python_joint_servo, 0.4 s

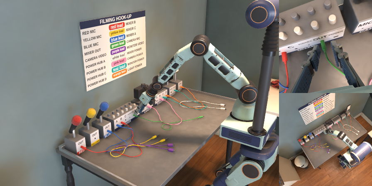R joints -30 41 -16 102 -14 7 37, 662 151 74, 55 -1 -83, -4 -100 -1, 32. Torso joints 333. Base. Camera -370 1453 899, 57 -73 -39, -79 -61 -3
arm.servo_j([-0.522, 0.716, -0.274, 1.777, -0.249, 0.121, 0.646])
arm.gripper.move(0.032)
torso.move(0.333)
base.move(0.000, 0.000, 0.000)

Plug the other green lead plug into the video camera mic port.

arm.servo_j([-0.869, 0.667, -0.636, 1.927, -0.130, 0.235, 0.945])
